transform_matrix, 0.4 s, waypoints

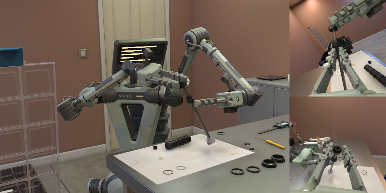R 582 322 251, 53 84 -11, 77 -54 -34, 28. L 567 381 175, 66 -75 1, -74 -64 -21, 9. Camera 1610 503 402, -94 -27 -19, -27 96 -3
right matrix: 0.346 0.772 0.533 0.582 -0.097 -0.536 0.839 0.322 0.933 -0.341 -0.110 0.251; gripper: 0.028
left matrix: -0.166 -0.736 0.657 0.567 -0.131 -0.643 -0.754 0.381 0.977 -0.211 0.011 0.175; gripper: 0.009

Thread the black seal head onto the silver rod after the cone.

right matrix: 0.350 0.772 0.531 0.582 -0.085 -0.538 0.838 0.322 0.933 -0.339 -0.123 0.251; gripper: 0.000
left matrix: -0.170 -0.735 0.656 0.568 -0.129 -0.643 -0.755 0.380 0.977 -0.212 0.014 0.177; gripper: 0.000
